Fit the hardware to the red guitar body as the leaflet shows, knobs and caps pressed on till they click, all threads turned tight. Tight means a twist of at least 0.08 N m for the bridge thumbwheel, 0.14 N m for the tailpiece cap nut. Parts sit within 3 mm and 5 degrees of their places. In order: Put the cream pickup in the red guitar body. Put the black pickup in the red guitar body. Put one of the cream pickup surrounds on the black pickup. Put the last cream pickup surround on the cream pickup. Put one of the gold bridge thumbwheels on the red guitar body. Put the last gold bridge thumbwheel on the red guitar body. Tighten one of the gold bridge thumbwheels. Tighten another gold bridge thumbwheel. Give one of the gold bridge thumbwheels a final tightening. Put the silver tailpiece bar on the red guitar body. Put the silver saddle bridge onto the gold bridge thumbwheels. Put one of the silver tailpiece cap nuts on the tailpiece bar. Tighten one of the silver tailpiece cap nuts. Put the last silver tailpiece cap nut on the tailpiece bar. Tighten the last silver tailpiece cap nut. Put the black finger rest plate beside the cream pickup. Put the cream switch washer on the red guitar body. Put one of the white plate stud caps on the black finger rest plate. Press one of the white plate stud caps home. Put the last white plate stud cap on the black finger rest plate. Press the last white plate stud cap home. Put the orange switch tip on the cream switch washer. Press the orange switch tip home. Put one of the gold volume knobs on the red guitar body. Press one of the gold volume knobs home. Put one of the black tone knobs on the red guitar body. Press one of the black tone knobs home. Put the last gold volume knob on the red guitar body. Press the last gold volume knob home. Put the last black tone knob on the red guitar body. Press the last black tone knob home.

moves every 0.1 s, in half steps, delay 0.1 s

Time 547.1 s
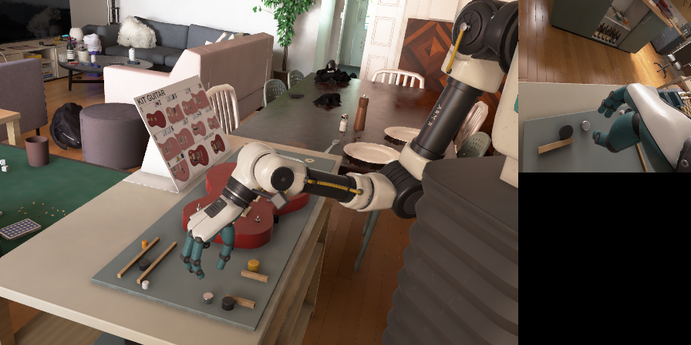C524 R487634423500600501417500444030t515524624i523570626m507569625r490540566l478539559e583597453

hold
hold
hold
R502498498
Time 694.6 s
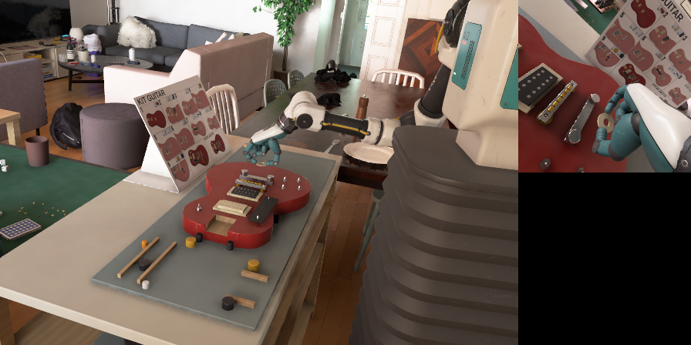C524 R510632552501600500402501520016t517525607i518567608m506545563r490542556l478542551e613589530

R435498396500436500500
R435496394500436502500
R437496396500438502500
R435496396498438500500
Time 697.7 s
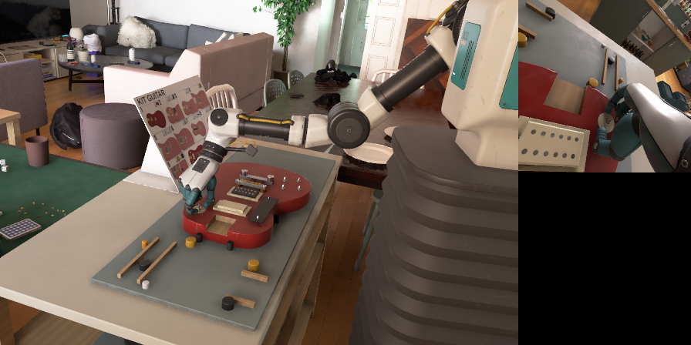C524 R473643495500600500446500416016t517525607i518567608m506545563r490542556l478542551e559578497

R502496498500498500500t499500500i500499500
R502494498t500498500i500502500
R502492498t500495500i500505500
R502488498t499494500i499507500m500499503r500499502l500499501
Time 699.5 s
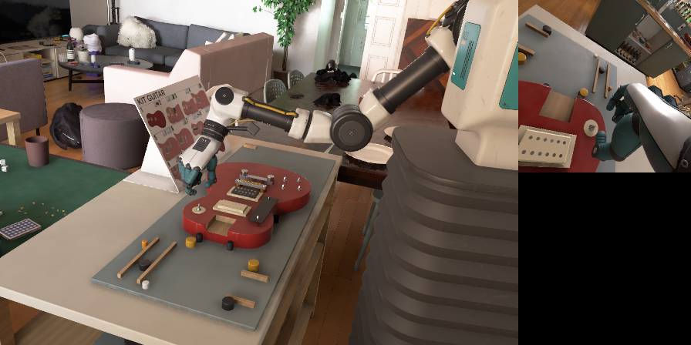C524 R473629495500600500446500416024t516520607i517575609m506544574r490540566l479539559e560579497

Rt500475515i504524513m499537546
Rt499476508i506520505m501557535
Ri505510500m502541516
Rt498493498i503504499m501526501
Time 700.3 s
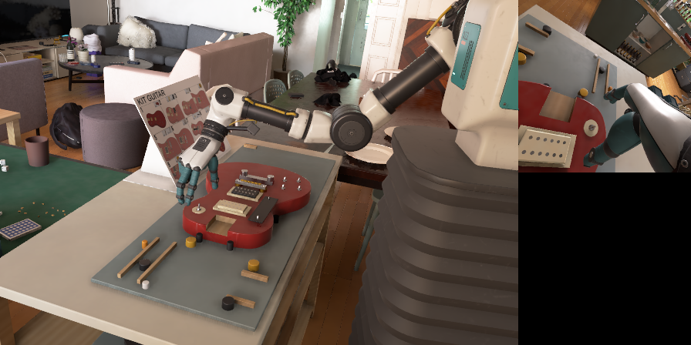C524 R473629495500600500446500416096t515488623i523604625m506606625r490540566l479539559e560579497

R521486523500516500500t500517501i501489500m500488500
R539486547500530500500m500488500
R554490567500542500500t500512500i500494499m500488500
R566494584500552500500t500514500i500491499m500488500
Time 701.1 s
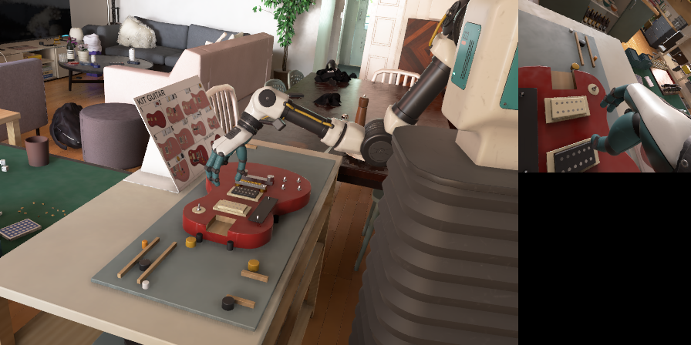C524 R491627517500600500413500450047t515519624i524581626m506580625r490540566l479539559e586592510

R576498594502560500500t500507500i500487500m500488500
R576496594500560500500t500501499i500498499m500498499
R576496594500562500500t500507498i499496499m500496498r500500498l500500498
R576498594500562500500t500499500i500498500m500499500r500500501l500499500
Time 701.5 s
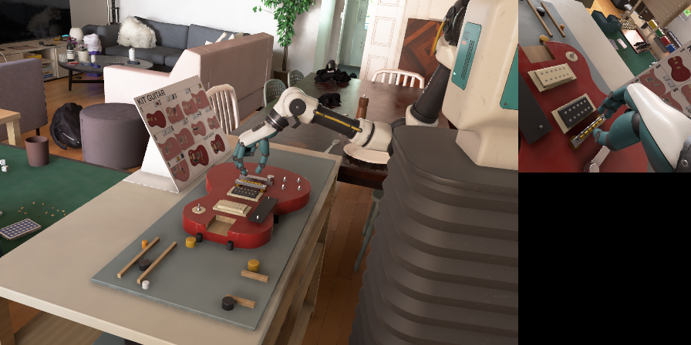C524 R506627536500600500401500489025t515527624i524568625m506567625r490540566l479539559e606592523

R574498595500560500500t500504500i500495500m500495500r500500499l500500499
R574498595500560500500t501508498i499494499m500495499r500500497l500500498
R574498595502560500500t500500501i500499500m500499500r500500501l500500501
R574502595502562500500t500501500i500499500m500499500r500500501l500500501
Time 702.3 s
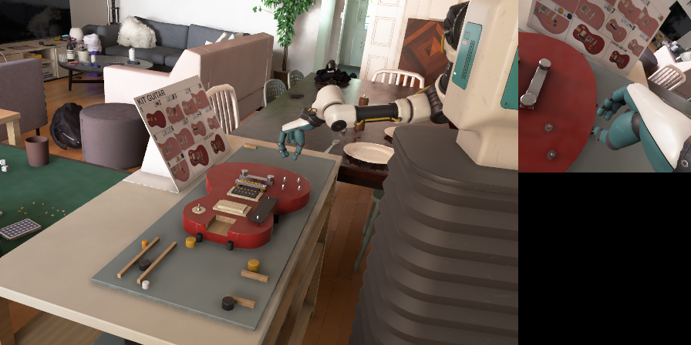C524 R535629573499600500424500565020t515529624i524564625m506564626r490540566l478539559e634570550

R514540516
R502522502
R500506498502500500500
hold
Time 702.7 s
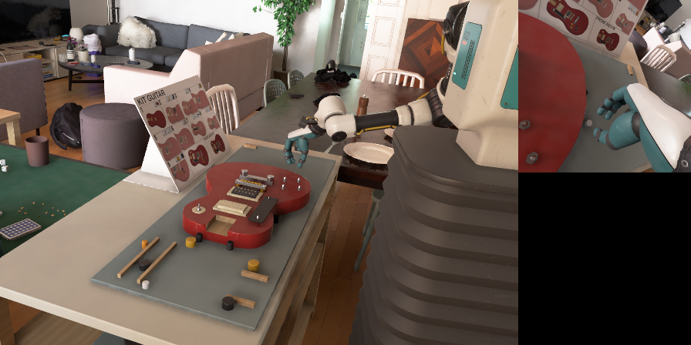C524 R540637579500600499432501574022t515528625i524565625m506565625r490540566l478539560e635574547

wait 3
R498498498
R498498500
hold
hold
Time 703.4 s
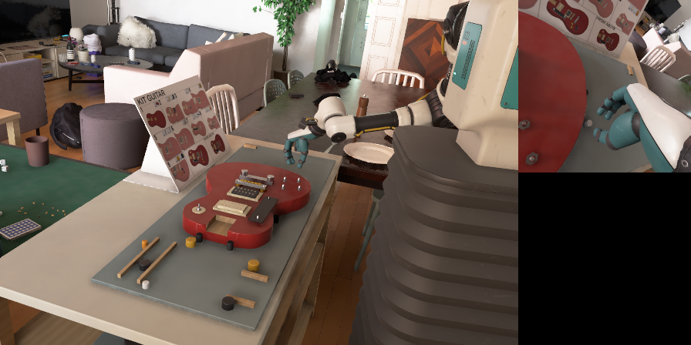C524 R539637579500600500432500574022t515528625i524565625m506565625r490540566l478539560e635574546

hold
R495504497500490500500
R492514497500480500500
R492536497500480500500
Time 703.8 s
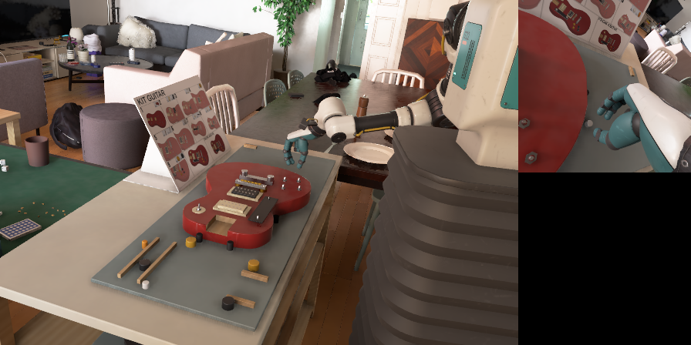C524 R539638579500600500429500571022t515528625i524565625m506565625r490540566l478539560e635574546

R495552497500486500500
R497552496
R498538498
R498518498
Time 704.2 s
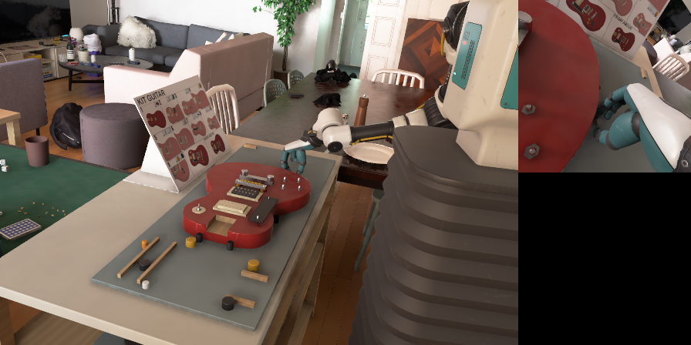C524 R538647579500600500424500565022t515528625i524565625m506565625r490540566l478539560e633579542

hold
hold
Rt500507500i500495500m500495500
hold
Rt500507500i500495500m500495500
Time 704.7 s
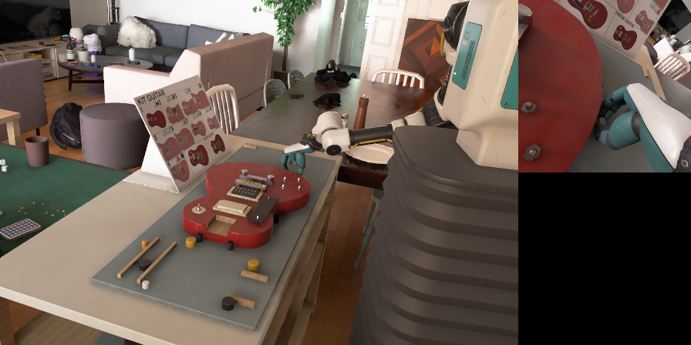C524 R538649579500600500424500565020t515529625i524564625m506564626r490540566l478539560e632581540

Rt500507499i500495500m500495500
Rt500507499i500495500m500495500
Rt500502500i500494500m500497500
Rt501505498i499498499m500498498
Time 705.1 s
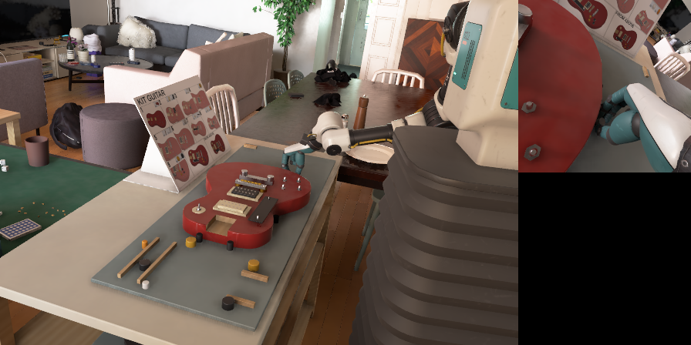C524 R538649579500600500424500565007t515536625i524558626m506558626r490540566l478539560e632581540

Rt501510496i498497498m500496497r500501498l501501498
R500496498t501511496r500500497
R500486498i499496498r500500497l501500497
R500470498t501508498r500500497l500500498
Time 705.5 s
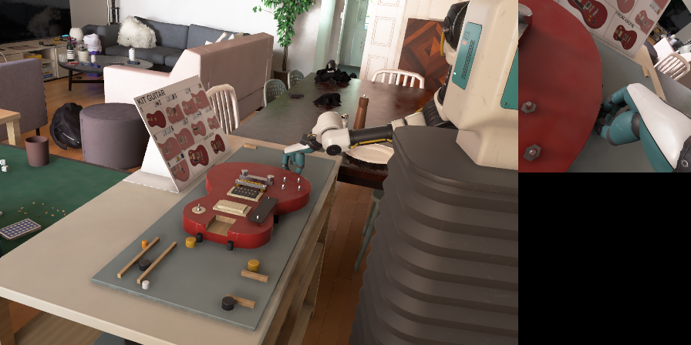C524 R538649579500600500424500565005t515537624i523558626m506557625r490540564l479540558e632581540

R497446496500498500500r500500497l500500498
R496426488500494500500r500500497l500500498
R489418463500484500500
R481420438500472500500r500501497l500501498
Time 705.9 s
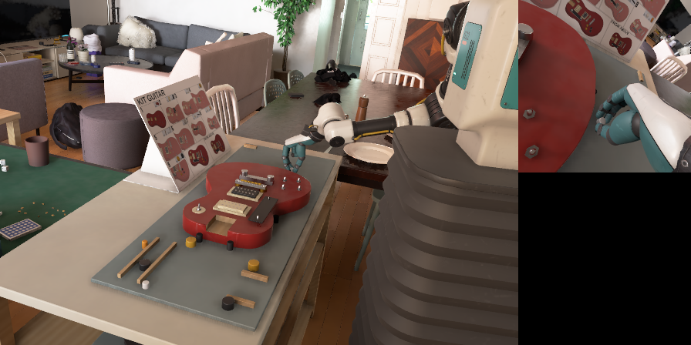C524 R538640578500600500423500563006t515537624i524558625m506558625r490540560l479540555e635575546

R471440411500458500500
R467466396500450500500r500501498l500501498
R464486386498448500500
R464494386500448500500r499501498l500501498
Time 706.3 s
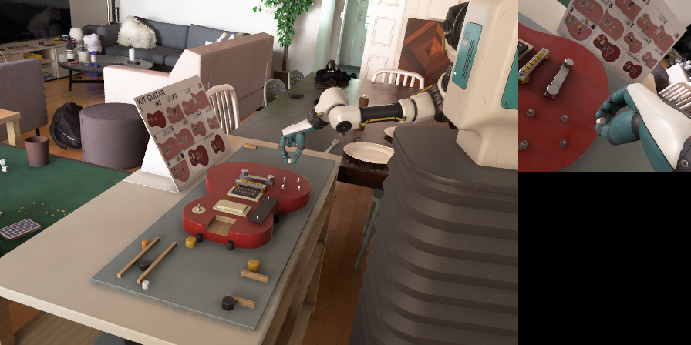C524 R533629563500600501409499542006t515537624i524558625m506558625r490541558l478541553e636571548

R464496386500446500500
R464498384500444498500
R466498384500444498500r500502500
R466500386500446500500
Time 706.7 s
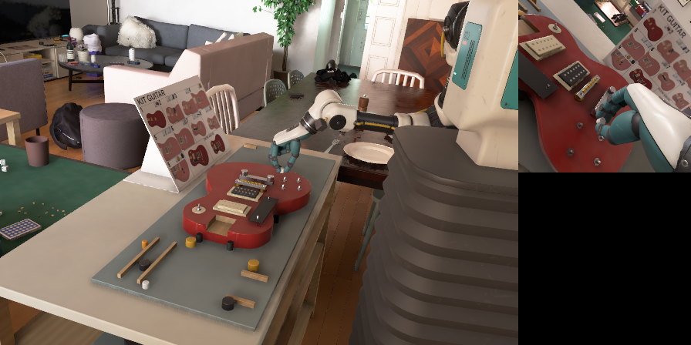C524 R526628541500600501400500507006t515537624i524558625m506558625r490542556l478542551e630585533

R467506396498450500500
R471510409498458500500
R481518436500470500500
R489520463500482500500
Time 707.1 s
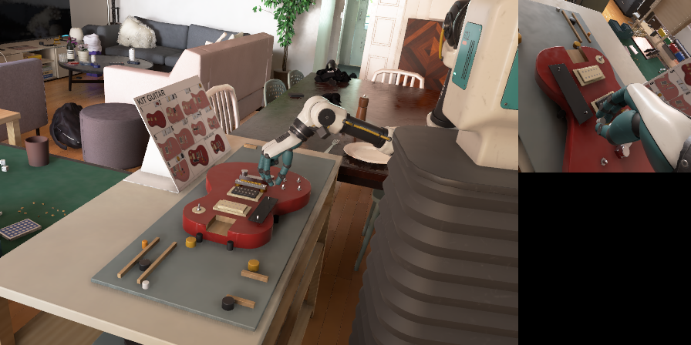C524 R520630520500600500404500474006t515537624i524558625m506557625r490543556l478542551e620595515

R496516486
hold
hold
hold
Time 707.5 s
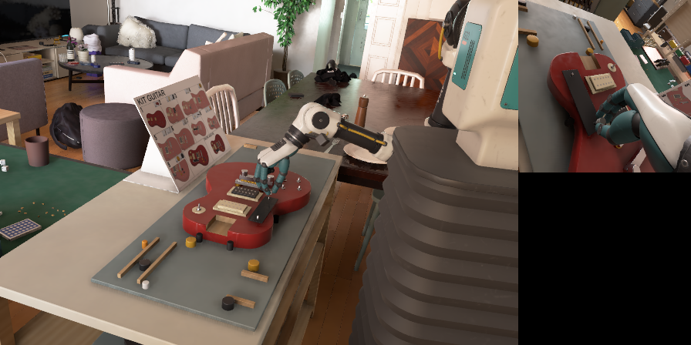C524 R518633516500600500406500466006t515537624i524558625m506557625r490543556l478542551e617597510

R501498496
R501500496
R499504496
R500510498
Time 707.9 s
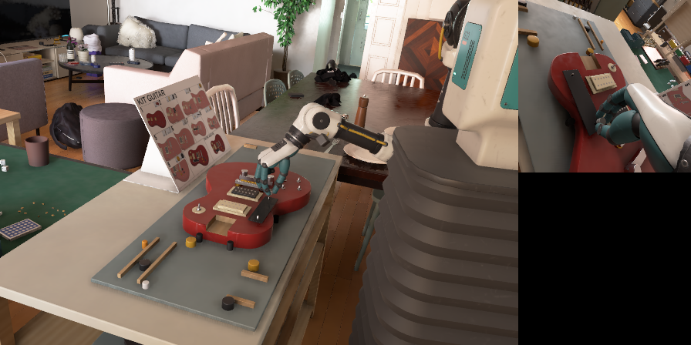C524 R519633516500600500406500466006t515537624i524558625m506557625r490543556l478542551e617597510

R500512498
R500512498
R500508498
Rt500508497m500497499
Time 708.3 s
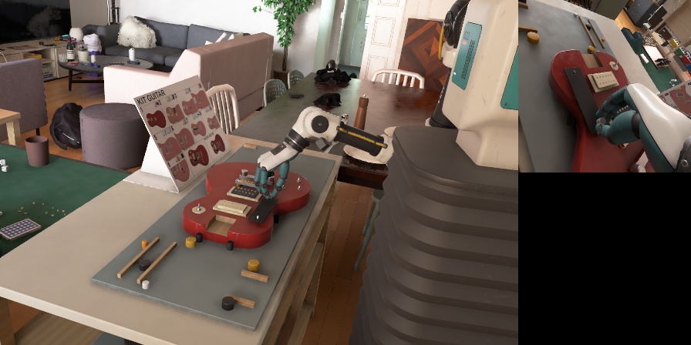C524 R519636516500600500406500466006t515537624i524558625m506558625r490543556l478542551e617597509

hold
hold
Rt500504499i500498499m500498499
R500496498500498500500t501500500i500501500m500499500
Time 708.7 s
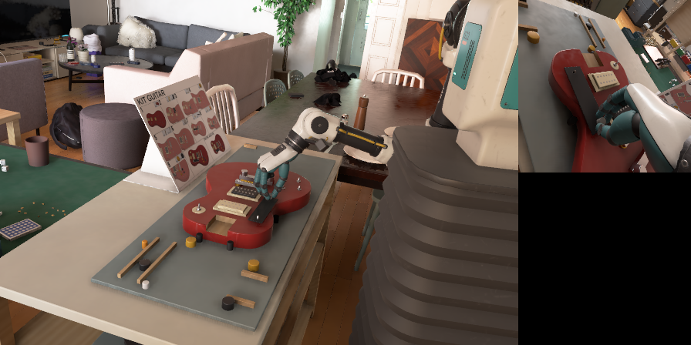C524 R519636516500600500406500466006t514537624i524558625m506558625r490543556l478542551e617597509

Rt501498500i500502500m500502500
R500492498t500496500i500504500m500504500
R500488498t500492500i500507500m500508500r500499502l500499501
R498484498r500498506l500500503
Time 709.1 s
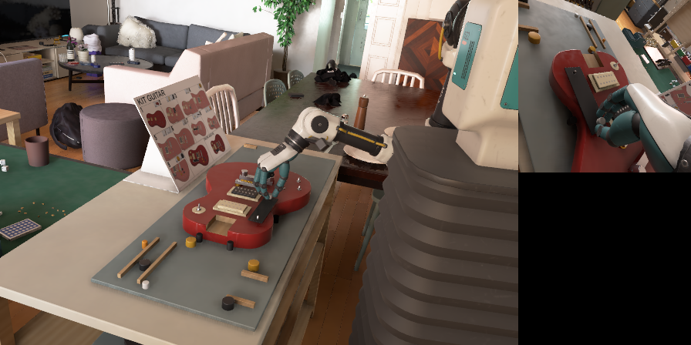C524 R519635516500600500406500465012t515534624i524561625m506561625r490543556l478542551e617597509

R491476495i500503500m500503500r500499504l500499503
R483472492r500497504l501498506
R472484490r500499504
R470504488r500499504l500500503
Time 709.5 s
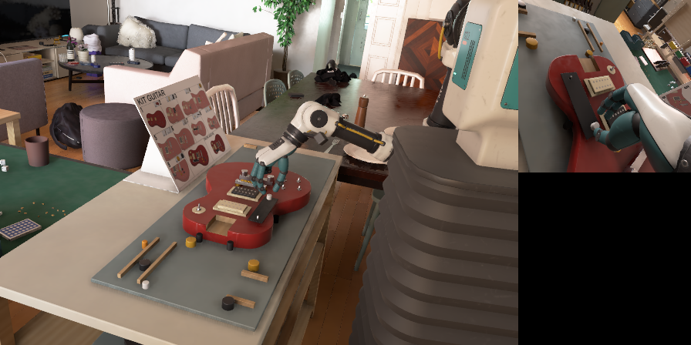C524 R516631515500600500406500465023t515528624i524566625m506566625r490540562l478540556e615597509

R479518491502502500500l500500502
R491520495r500500502
R500520498
R502522500t500501500
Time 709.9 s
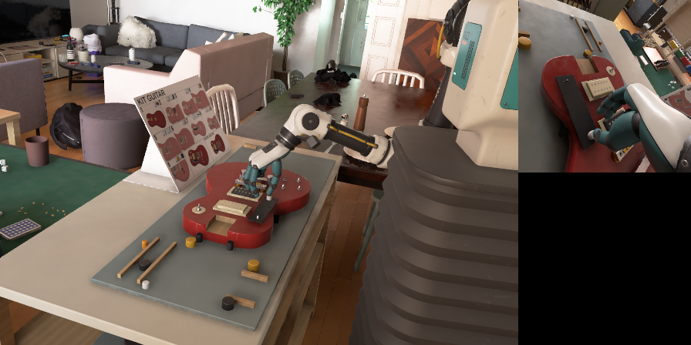C524 R513634514500600501406500466024t515527624i524566625m506566625r490540566l478539559e611598505

R502524500t500502500
hold
hold
hold
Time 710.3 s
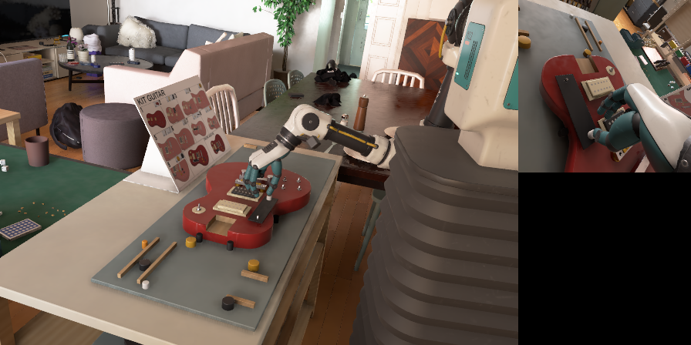C524 R513634514500600501406500466024t516527624i524566625m506566625r490540566l478539559e610598505

hold
R504512497t499503500
R506500499t498503501
R512490502
R521484505
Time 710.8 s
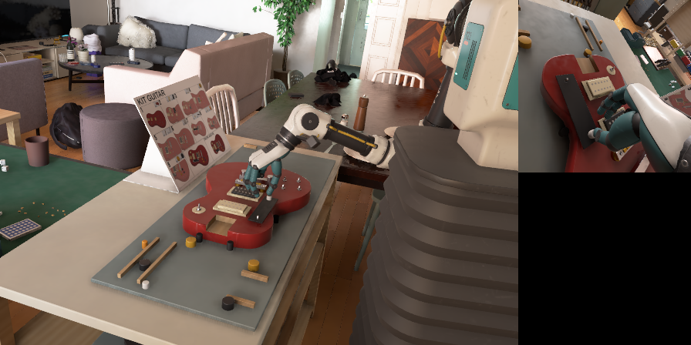C524 R513634514501600501406501466022t515529624i524566625m506566625r490540566l478539559e610598506

R527492506t500499500
R527506506
R519520503
R508522501
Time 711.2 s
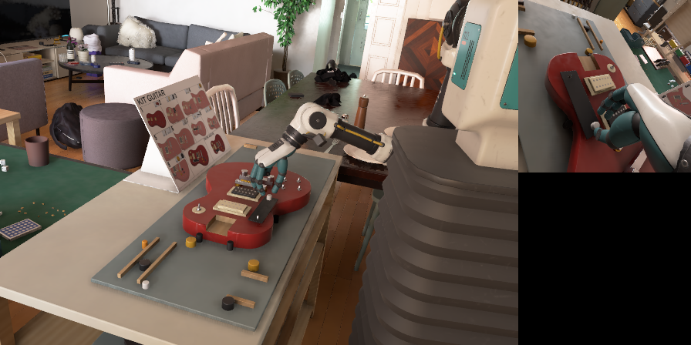C524 R517633516500600501406500466022t514529625i524566625m506566625r490540566l478539559e616597509

R500516498
hold
hold
Rt501500499
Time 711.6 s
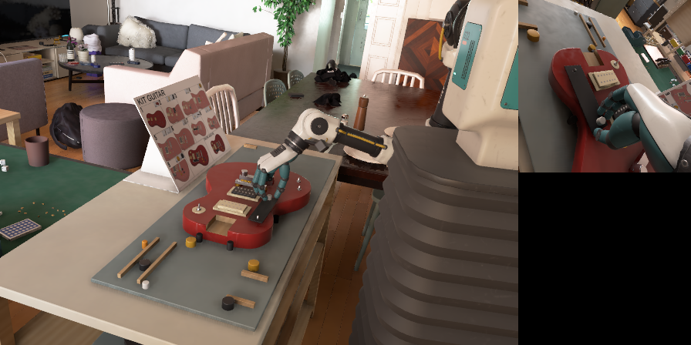C524 R518637516500600501406500466022t514528625i524566625m506566625r490540566l478539559e617597509

hold
Rt501506500i500496500m500495500
Rt500504500
Rt500504500i500496500m500495500
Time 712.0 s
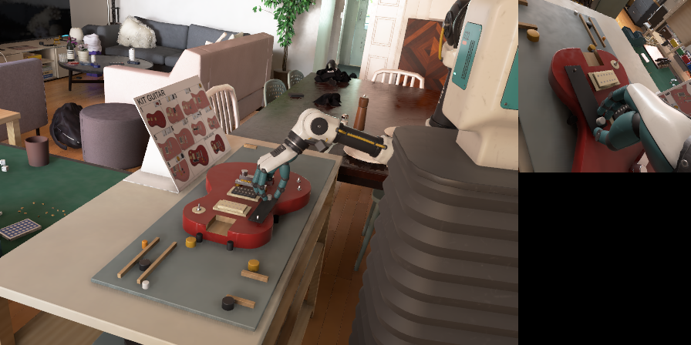C524 R518637516500600501406500466020t515530624i524565625m506564625r490540566l478539559e617597509

Rt500505500i500495500m500495500
Rt500504500m500495500
Rt500504500i500495500m500499500
Ri499500500
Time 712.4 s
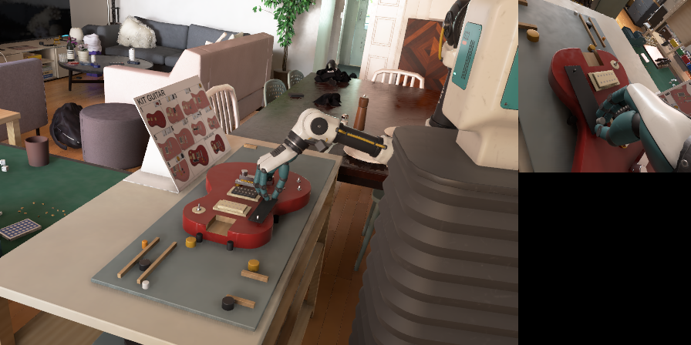C524 R518637516500600501406500466009t515535625i524559625m506559626r490540566l478539559e617597509

Rt500504498i499498499m500497498r500500499
Rt500505498m500495498r500500497l501500498
Rt500503499m500496499
R500496498r500500497l501500497
R500494498
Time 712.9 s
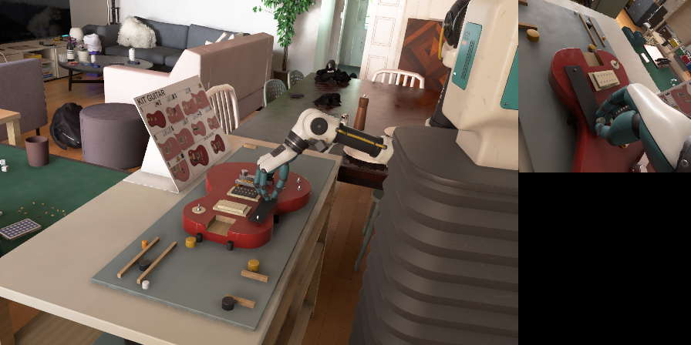C524 R518637516500600501406500466007t515537624i524559625m506558626r490540564l479539558e617597509

R500492498r500501498l500501498
R500490498
R500490500
Rt500505498r500501499
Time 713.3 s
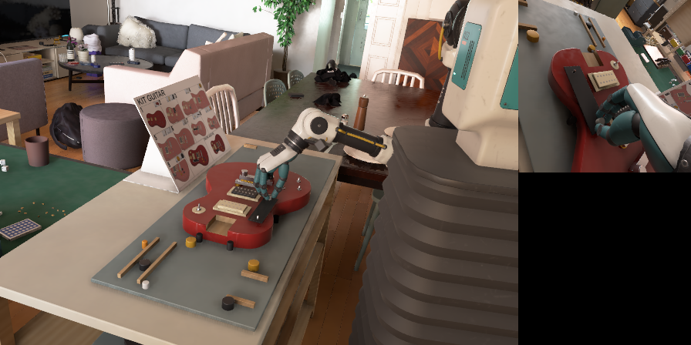C524 R518636516500600500406500466007t515536624i524559625m506558626r490541561l479540555e617597509

R502494498i499497499r500501498l500500499
Rm500497498
Rt500502499
Rt500501500
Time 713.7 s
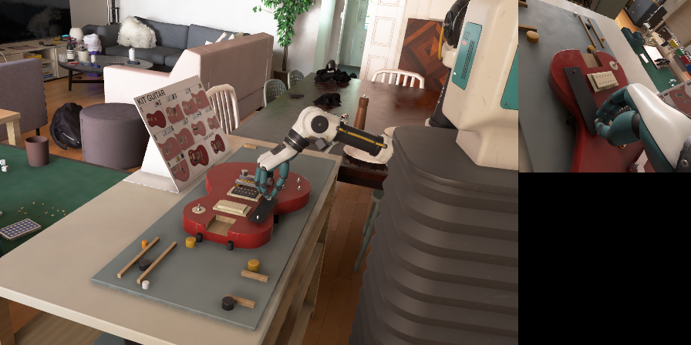C524 R518635516500600501406500466005t515538623i524559625m506557625r490542560l478540554e617597509

hold
Ri500499500m500499500
R500498498498498498500t500501500i500501500m500500501
Rt500498500i500502500m500502500
R500496498t500496500i500504500m500504500
R502492498t500492500i500506500m500508500r500499502l500500501
